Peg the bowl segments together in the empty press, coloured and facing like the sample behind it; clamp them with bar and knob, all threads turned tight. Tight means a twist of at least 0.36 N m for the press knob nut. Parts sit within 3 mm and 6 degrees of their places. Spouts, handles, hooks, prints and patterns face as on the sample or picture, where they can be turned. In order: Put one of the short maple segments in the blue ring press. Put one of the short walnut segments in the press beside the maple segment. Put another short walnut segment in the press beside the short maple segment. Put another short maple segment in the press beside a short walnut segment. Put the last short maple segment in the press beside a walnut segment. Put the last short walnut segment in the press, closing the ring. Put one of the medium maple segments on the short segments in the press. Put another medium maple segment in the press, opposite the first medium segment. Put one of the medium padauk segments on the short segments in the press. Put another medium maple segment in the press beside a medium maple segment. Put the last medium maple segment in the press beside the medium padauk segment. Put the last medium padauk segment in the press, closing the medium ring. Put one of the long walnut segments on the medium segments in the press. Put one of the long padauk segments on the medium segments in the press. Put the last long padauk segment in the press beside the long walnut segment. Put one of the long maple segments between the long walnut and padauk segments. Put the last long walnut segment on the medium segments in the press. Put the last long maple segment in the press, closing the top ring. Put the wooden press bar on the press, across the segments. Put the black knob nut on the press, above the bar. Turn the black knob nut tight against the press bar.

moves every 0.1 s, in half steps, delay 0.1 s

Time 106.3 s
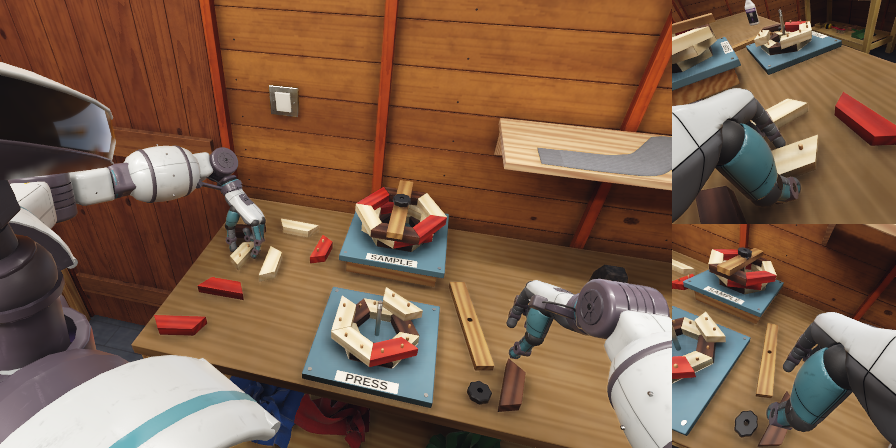C537 R588665385475597506524500597032t522521653i522594655m509554592e584602244 L436704494487594468408500540030t522477653i522407655m509445593e344631450

Lt500499500i500502500
L500502500t500495500i500505500
hold
L500502500i501505500
Lt500497500i501505500
Lt500497500i501505500
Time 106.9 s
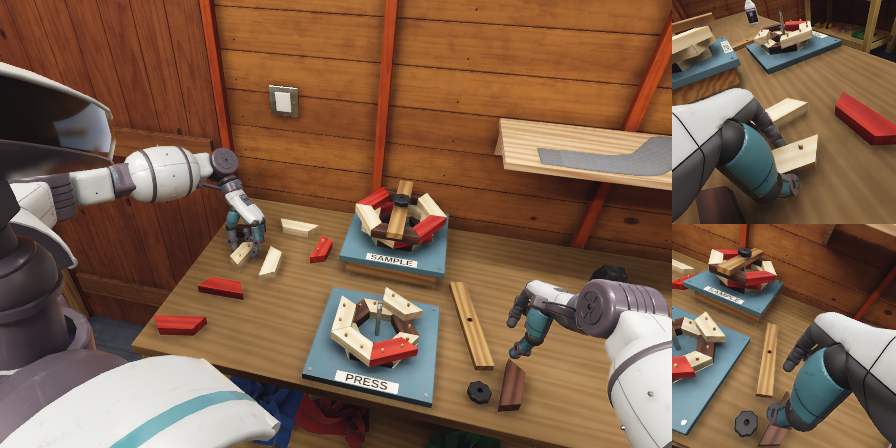C537 R588665385475597506524500597032t522521653i522594655m509554592e584602244 L436705494487594468408500540022t522472653i523413655m509445593e344631450

Lt500497500i499500500
Lt500493499i500508499m500500498
L500498500t501484497i502517496m500501496
L500486500t502477494i504525493
L505470497i504523493m500500496
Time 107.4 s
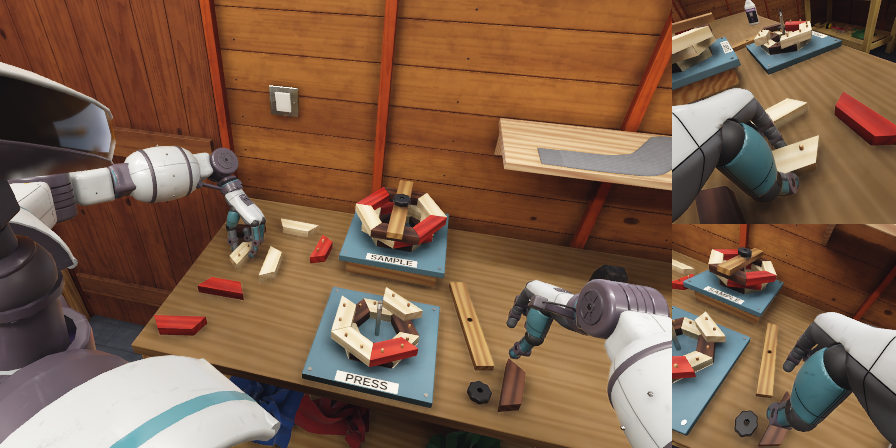C537 R588665385475597506524500597032t522521653i522594655m509554592e584602244 L436704494486594468408500540019t521470653i523416655m509446590e344631450

L526456483500498500500t502474493i504525492m500500496
L550450465m500500496e499482506
L568452452500496500500m500500496
L580460446500496500500
L584466443500496500500m500500496
